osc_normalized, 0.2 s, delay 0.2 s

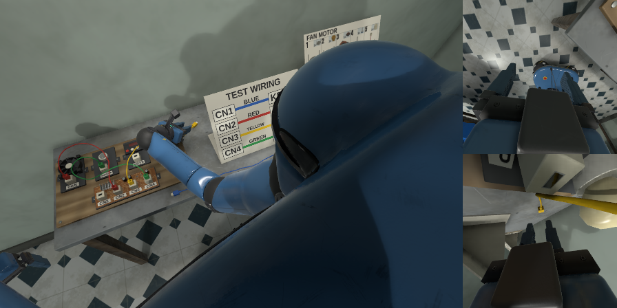R 613 -375 68, 21 -77 -61, 98 20 8, 25. L 531 287 91, 0 0 -100, 0 -100 0, 94. Base. Head -49 58. Camera 76 -52 798, 35 -40 -84, -75 -66 0

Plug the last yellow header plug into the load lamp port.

[0.010, -0.026, -0.020, -0.032, 0.020, 0.024, 0.47, 0.000, 0.000, 0.000, 0.000, 0.000, 0.000, -1.00, 0.000, 0.000, 0.000, 0.000, 0.000]
